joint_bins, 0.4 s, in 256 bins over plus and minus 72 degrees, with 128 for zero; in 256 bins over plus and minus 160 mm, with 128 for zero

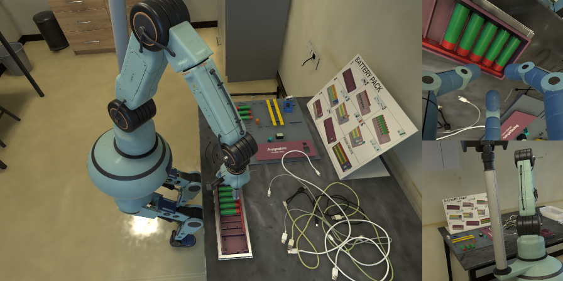R joints 40 15 122 18 43 -144, 280 -217 101, -2 15 -99, 0 99 15, 32, tips 0 -24 146, 20 12 146, -20 12 146. Torso joints 185. Base. Camera 213 -659 880, 1 64 -77, 100 -6 -5

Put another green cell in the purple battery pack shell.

95 118 140 122 116 165 58 128 128 128 128 128 128 128 128 128 128 128 128 128
